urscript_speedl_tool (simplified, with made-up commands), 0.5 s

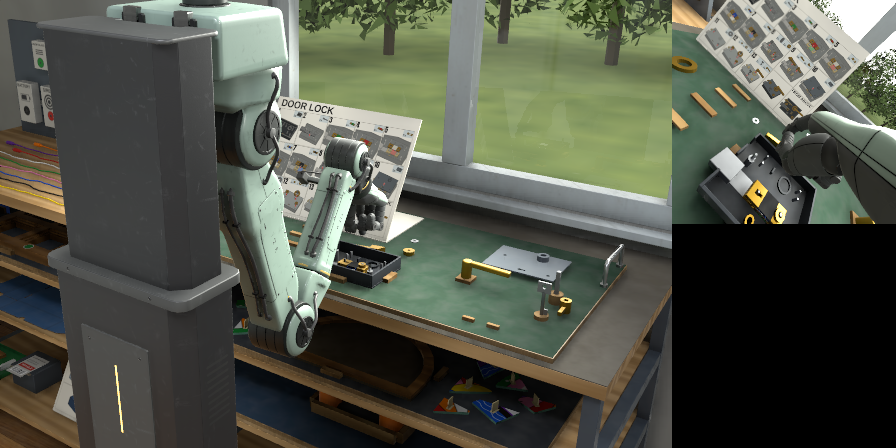R 56 670 1578, 0 100 0, 39 0 92, 0, tips 41 93 113, 37 132 145, 7 48 77, -14 45 71. Base. Camera 735, 0 37 93, 100 -1 0

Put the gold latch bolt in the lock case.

speedl(in_tool([-0.005, 0.000, 0.006, 0.00, 0.01, 0.03]), a=5)
rq_move(255)
set_thumb([0.000, 0.000, 0.000])
set_index([0.000, 0.000, 0.000])
set_middle([0.000, 0.000, 0.000])
set_ring([0.000, 0.000, 0.000])
set_base([0.000, 0.000, 0.000])
